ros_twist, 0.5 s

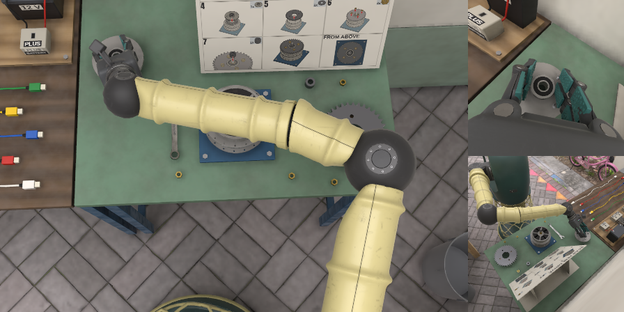R 727 403 58, 59 50 -64, 65 -76 0, 46. Camera 310 -22 1115, 25 8 -97, 31 -95 0

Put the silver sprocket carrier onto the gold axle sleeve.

twist: {linear: {x: -0.018, y: -0.081, z: 0.077}, angular: {x: 0.00, y: 0.00, z: -0.08}}
gripper: {position: 0.036}
